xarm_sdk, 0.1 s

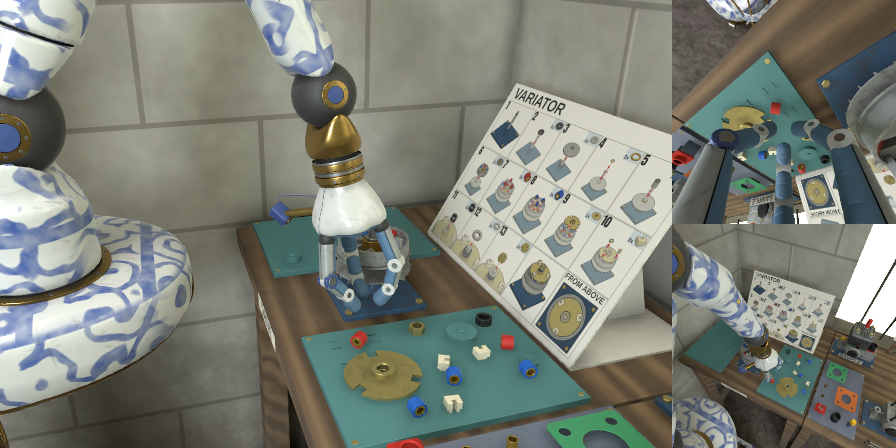R 434 -63 877, 16 -15 -98, 91 41 8, 20, tips 0 -18 147, 16 9 146, -16 9 146. Base. Camera 205 -702 1265, 26 88 -40, 96 -29 0
arm.set_servo_cartesian([433.6, -63.0, 876.6, 175.1, 11.6, 113.3])
arm.set_gripper_position(122)
arm.move_thumb(0.0, -18.1, 146.8)
arm.move_index(15.7, 8.7, 146.3)
arm.move_middle(-16.2, 9.2, 146.4)
base.move(0.0, 0.0, 0.0)

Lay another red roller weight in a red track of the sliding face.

arm.set_servo_cartesian([427.2, -74.8, 860.5, 173.1, 12.4, 105.9])
arm.set_gripper_position(121)
arm.move_thumb(0.0, -18.0, 146.8)
arm.move_index(15.8, 8.7, 146.3)
arm.move_middle(-16.3, 9.3, 146.4)
base.move(-0.1, 0.0, 0.0)
